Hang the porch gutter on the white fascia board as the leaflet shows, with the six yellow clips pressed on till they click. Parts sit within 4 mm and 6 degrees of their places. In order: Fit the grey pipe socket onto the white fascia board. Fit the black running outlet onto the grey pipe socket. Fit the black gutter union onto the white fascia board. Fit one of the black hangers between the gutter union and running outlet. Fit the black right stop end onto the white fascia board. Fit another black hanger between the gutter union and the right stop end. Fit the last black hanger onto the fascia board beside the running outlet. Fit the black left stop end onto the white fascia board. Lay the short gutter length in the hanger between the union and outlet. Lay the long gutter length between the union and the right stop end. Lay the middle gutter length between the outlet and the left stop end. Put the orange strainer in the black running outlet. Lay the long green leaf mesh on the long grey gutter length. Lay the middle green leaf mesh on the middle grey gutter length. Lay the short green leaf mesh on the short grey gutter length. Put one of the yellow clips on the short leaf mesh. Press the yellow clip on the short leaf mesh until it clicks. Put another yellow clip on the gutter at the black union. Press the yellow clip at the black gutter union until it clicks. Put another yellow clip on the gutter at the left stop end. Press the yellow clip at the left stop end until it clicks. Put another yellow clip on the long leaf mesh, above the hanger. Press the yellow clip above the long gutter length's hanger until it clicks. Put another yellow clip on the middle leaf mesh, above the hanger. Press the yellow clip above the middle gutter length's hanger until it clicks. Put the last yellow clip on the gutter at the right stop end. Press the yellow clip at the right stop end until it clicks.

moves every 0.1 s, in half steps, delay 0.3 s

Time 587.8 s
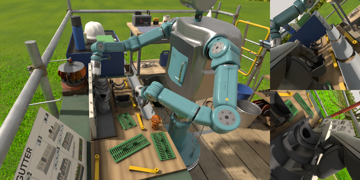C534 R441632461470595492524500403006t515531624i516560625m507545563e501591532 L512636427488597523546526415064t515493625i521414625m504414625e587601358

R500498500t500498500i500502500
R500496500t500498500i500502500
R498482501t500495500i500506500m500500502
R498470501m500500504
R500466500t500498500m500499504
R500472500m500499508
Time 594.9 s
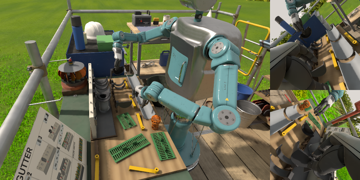C534 R469624503474596489522495403000t515540624i519553626m506545563e520593581 L512636427488597523546526415064t515493625i521414625m504414625e587601357

R408486562500502500500
R413492555499502498500
R423498548
R448510531501502502500
R474518515501502502500t505513495i500484493
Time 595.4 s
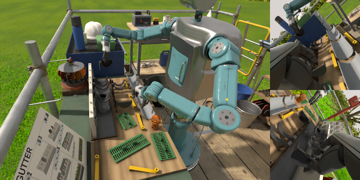C534 R446620522475596487521492403000t516540624i519553626m506545563e513588576 L512636427488597522546526415064t515493625i521414625m504414625e587601357

R491516504
R496506502
Ri503486494
hold
hold
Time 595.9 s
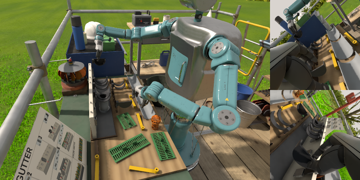C534 R434622529475596486520491403000t516539624i516553625m506545563e506584568 L512636427488597523546526415064t515493625i521414625m504414625e587601357

R496500500500492500500
R492500497499484498500t502514495i500485493
R491498495501484497500
R495498498501486497500
hold
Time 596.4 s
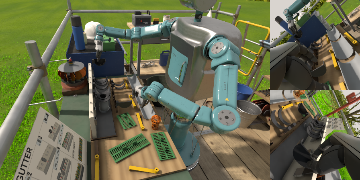C534 R434622529475596486522491403000t518540624i519553625m506545563e506584567 L512636427488597523546526415064t515493625i521414625m504414625e587601357

R500500500
hold
hold
hold
R498502501501496502500
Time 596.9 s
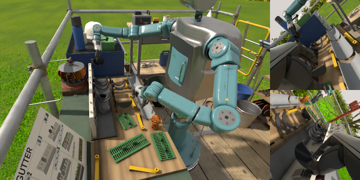C534 R432622528478596484531491406000t517539624i516553625m506545563e501579560 L512636427488597523546526415064t515493625i521414625m504414625e587601357

R498504501504490503500
R499506498504488503500
R500510500
R500512500
R500512500
R500512500t501514495i503485494
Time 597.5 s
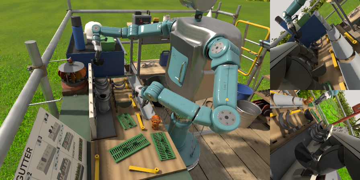C534 R432623528478596484537493407000t517539624i516553625m506545563e500578558 L512636427488597523546526415064t515493625i521414625m504414625e587601358

R500510500
R500512500
R500512500
R500512500
R500512500
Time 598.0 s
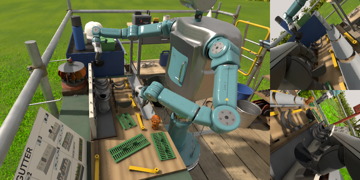C534 R432626528478596484537493408000t517540624i518553626m506545563e500578557 L512636427488597523546526415064t515493625i521414625m504414625e587601358

R500512500
R500512500
R500512500
R500514500
R500512500
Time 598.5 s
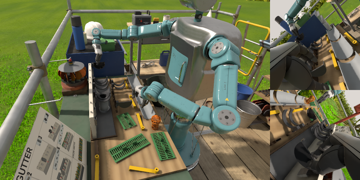C534 R432629528478596484537493407000t517540624i518553626m506545563e500579556 L512636427488597523546526415064t515493625i521414625m504414625e587601358

R500512500
R500512500
R500510500
R500506500
hold
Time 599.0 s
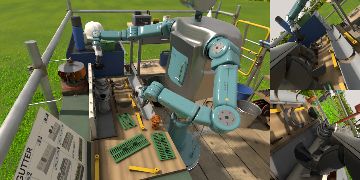C534 R432633528478596484537493407000t517540624i518553626m506545563e499579554 L512636427488597523546526415064t515493625i521414625m504414625e587601358

hold
Rt500509497i501488495
R500500500t500503499i500497499
R500498500t500499500i500501500
Rt500499500i500501500
R500498500t500498500i500501500
R500494500t500498500i500502500
